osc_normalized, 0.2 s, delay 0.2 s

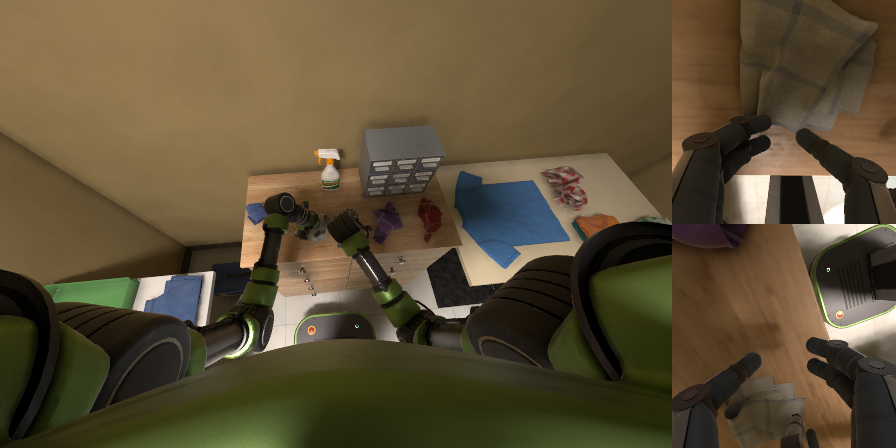R 442 -69 224, 0 0 -100, -96 29 0, 44, tips 0 -31 145, 12 30 146, -12 30 146. L 470 66 201, 0 -1 -100, -5 -100 1, 24, tips 0 20 144, 12 -21 146, -12 -20 146. Base. Camera 96 -5 1015, 45 -4 -89, -8 -100 0

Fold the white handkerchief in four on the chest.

[0.000, 0.000, 0.000, 0.000, 0.000, 0.000, 0.28, 0.000, 0.000, 0.000, 0.000, 0.000, 0.000, 0.000, 0.000, 0.000, 0.005, 0.000, -0.030, 0.000, 0.000, 0.000, 0.56, 0.000, 0.000, 0.000, 0.000, 0.000, 0.000, 0.000, 0.000, 0.000, 0.000, 0.000, 0.000]
